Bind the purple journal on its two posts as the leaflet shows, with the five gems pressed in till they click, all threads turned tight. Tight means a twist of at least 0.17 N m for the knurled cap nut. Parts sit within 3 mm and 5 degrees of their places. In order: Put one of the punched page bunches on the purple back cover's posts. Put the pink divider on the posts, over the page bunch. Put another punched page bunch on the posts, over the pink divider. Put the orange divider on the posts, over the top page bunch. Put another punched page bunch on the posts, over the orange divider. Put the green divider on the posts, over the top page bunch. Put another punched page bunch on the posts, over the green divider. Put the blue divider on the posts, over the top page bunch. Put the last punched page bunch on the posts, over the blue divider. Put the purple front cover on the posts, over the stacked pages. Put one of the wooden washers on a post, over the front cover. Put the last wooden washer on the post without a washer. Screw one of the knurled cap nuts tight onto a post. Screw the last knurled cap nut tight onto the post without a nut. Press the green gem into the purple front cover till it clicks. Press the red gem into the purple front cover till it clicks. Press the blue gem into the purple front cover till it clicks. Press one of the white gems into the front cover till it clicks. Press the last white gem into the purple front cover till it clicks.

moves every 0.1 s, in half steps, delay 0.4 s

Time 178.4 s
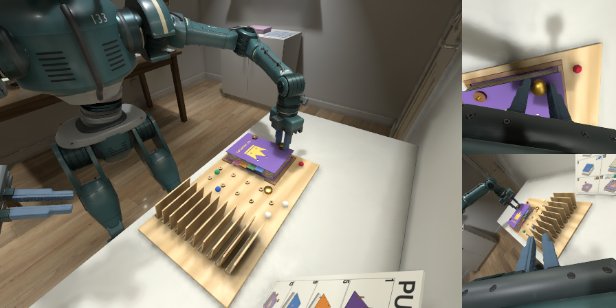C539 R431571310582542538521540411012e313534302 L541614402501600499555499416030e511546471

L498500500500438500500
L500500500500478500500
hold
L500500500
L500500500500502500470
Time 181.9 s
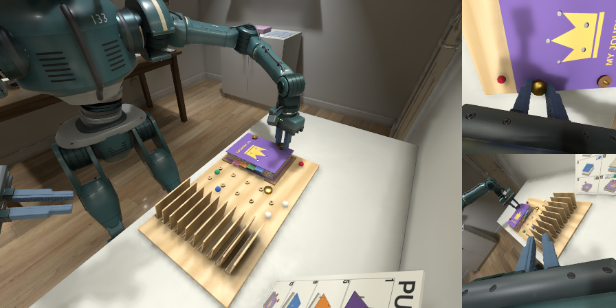C539 R431571310582542538521540411012e313535302 L540615402501600499451501587024e511544471

L502500500500610498500e502490500
L502500500500602500500
L502500500500562500500
L500500500500522500500
hold
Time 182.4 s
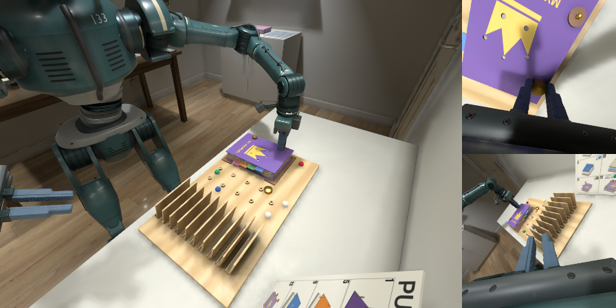C539 R431571310582542538521540411012e313535302 L540615402501600499551500586024e511544470

hold
L500500500500500500510
L500500500500500500506
hold
hold
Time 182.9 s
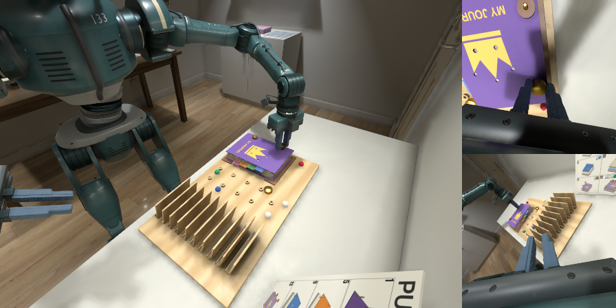C539 R431571310582542538521540411012e313534302 L540615402501600499586500552024e512543470

L500500500500492500500
L500500500500452500500
L500500500500412500500
L500500500500394500500
L500500500500392500500
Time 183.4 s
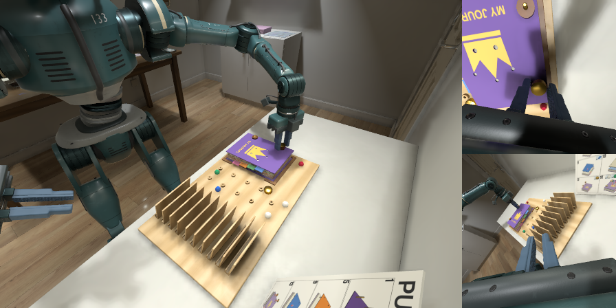C539 R431571310582542538521540411012e313534302 L541615402501600499586500552030e512543470

L500500500500390500500
L500500500500390500500
L500500500500392500500e500496502
L498500500500392500500
L500500500500390500500
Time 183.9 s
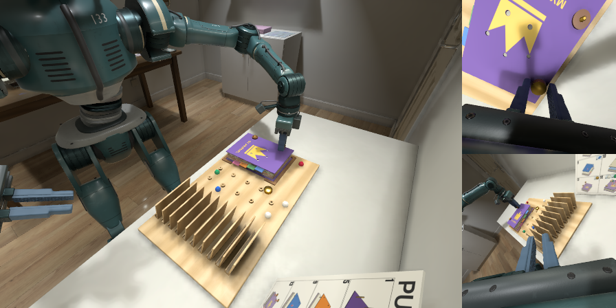C539 R431571310582542538521540411012e313534302 L541615402501600499526501597030e512544471

L500500500500390500500
L500500500500392500500
L498500500500392502500
L500500498500390502500
L500500500500390500500
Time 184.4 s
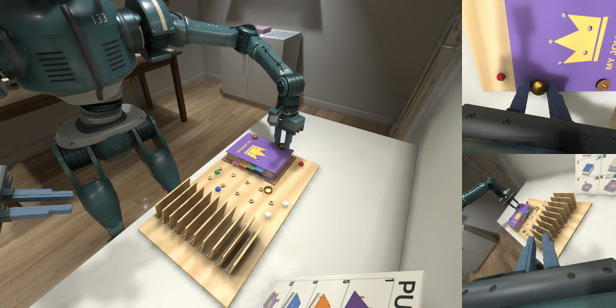C539 R431571310582542538521540411012e313535302 L540615402501600499429501570030e511544471

L500500500500390500500e500496502
L500500500500392500500
L502500500500392500500
L500502500500392500500
L500500500500390500500
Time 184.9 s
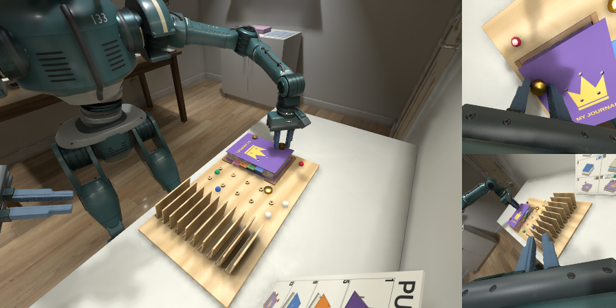C539 R431571310582542538521540411012e313535302 L540615402501600499404501474030e511545471

L500500500500390500500
L500500500500392500500
L500500500500392500500e500498502
L500500500498390500500
L500500500498390500500
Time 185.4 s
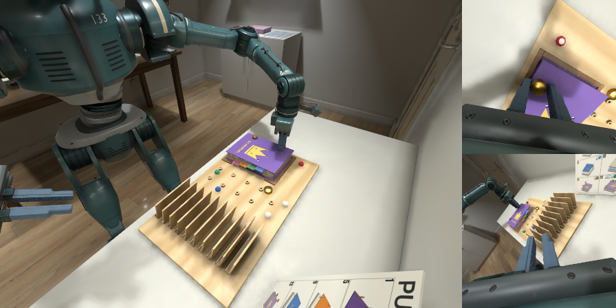C539 R431571310582542538521540411012e313535302 L540615402501600499474500403030e511546471

L500500502500392500500
L502500500500392500500
L500500500500390500500
L500500500500398500500
L500500500500438500500
